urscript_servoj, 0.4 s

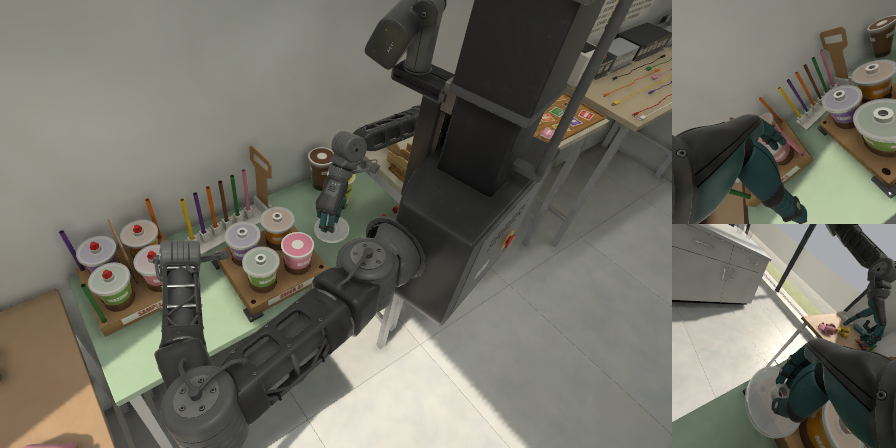R joints 62 46 -83 121 88 -58 -36, 343 -32 176, 0 0 -100, -25 97 0, 19, tips 16 30 124, 24 64 125, 6 65 125, -10 43 56. L joints 87 93 -101 125 70 -42 20, 451 364 223, 0 0 -100, -94 34 0, 89, tips 14 5 124, 24 -98 126, 6 -99 125, -10 -40 66. Torso joints 449. Base. Camera -206 661 1151, 41 -53 -74, -75 -66 6
servoj([1.0850, 0.7971, -1.4429, 2.1113, 1.5335, -1.0096, -0.6342]) # right
rq_move(204) # right
set_thumb([0.016, 0.030, 0.124]) # right
set_index([0.024, 0.064, 0.125]) # right
set_middle([0.006, 0.065, 0.125]) # right
set_ring([-0.010, 0.043, 0.056]) # right
servoj([1.5148, 1.6216, -1.7712, 2.1821, 1.2136, -0.7401, 0.3406]) # left
rq_move(19) # left
set_thumb([0.014, 0.005, 0.124]) # left
set_index([0.024, -0.098, 0.126]) # left
set_middle([0.006, -0.099, 0.125]) # left
set_ring([-0.010, -0.040, 0.066]) # left
set_torso([0.449])
set_base([0.000, 0.000, 0.0000])

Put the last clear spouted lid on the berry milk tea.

servoj([1.1647, 0.5267, -1.4282, 1.9215, 1.5323, -1.0519, -0.5371]) # right
rq_move(244) # right
set_thumb([0.016, 0.047, 0.119]) # right
set_index([0.022, 0.056, 0.123]) # right
set_middle([0.006, 0.055, 0.121]) # right
servoj([1.5146, 1.6222, -1.7714, 2.1825, 1.2144, -0.7390, 0.3402]) # left
set_thumb([0.015, 0.005, 0.124]) # left
set_ring([-0.010, -0.041, 0.065]) # left
set_base([0.000, 0.000, 0.0001])
